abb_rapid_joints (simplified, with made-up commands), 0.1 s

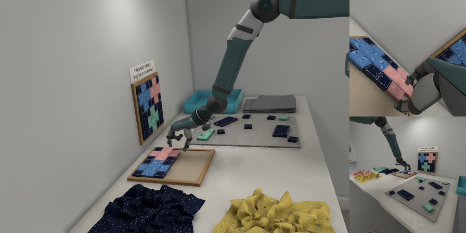R joints 22 75 82 -30 -2, 690 -242 51, 24 -12 -96, 90 -33 27, 27, tips 15 18 124, 15 76 126, 7 43 74. Torso joints 796. Base. Camera 685 837 518, 0 -95 -30, -99 3 -10
MoveAbsJ [22.2,74.6,82.4,-29.6,-2.4], v10, fine, tool0;
g_MoveTo 26.7;
Set_thumb [14.5,17.8,124.4];
Set_index [14.9,75.7,125.5];
Set_middle [6.5,43.4,74.0];
Set_torso [795.8];
Set_base [0.0,0.0,0.0];

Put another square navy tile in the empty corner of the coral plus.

MoveAbsJ [23.8,70.2,92.3,-33.5,-4.2], v400, fine, tool0;
Set_thumb [14.7,17.5,124.4];
Set_index [14.9,76.5,125.5];
Set_middle [6.5,43.4,74.2];
